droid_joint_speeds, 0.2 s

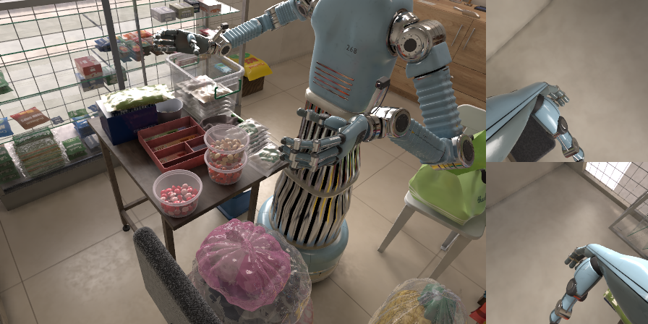R joints -32 56 14 109 41 26 95, 424 -420 352, 60 80 1, 76 -58 30, 108, tips 16 23 126, 25 155 127, 7 155 127, -11 156 122, -28 156 103. L joints 3 42 4 132 20 -33 115, 532 212 428, 49 -87 1, -87 -49 -4, 108, tips 16 -23 126, 25 -155 127, 7 -155 127, -11 -156 122, -28 -156 103. Torso joints 421. Camera 976 530 797, -52 -54 -66, -76 64 7

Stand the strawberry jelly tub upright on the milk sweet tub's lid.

[0.37, 0.55, -0.43, -0.14, -0.16, -0.20, 0.08, 0.00, 0.000, 0.000, 0.000, 0.000, 0.000, 0.000, 0.000, 0.000, 0.000, 0.000, 0.000, 0.000, 0.000, 0.000, 0.000, 0.27, 0.10, -0.43, -0.19, -0.06, -0.08, -0.26, 0.00, 0.000, 0.000, 0.000, 0.000, 0.000, 0.000, 0.000, 0.000, 0.000, 0.000, 0.000, 0.000, 0.000, 0.000, 0.000, 0.000]
